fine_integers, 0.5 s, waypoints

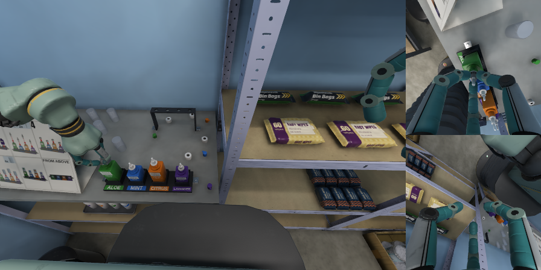R 229 -219 1315, 0 0 -100, -8 100 0, 45, tips 0 -31 147, 26 15 146, -26 15 146. L 369 344 993, 1 0 -100, 98 18 1, 13, tips 0 15 147, 13 -7 146, -12 -7 146. Base. Camera 102 4 1442, 65 2 -76, 4 -100 0
22860,-21892,131461,-1281,31355,-62,4494,0,-3053,14666,2637,1524,14633,-2633,1524,14632,36903,34430,99325,20052,24059,157,1312,0,1508,14651,1278,-698,14598,-1206,-718,14614,0,0,0

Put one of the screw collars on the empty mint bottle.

22798,-21935,131475,-1280,31348,-46,4508,0,-3054,14671,2596,1558,14676,-2595,1558,14675,38080,32420,104301,18918,24964,147,4151,0,2937,14656,2552,-1517,14692,-2549,-1492,14711,1,2,-2
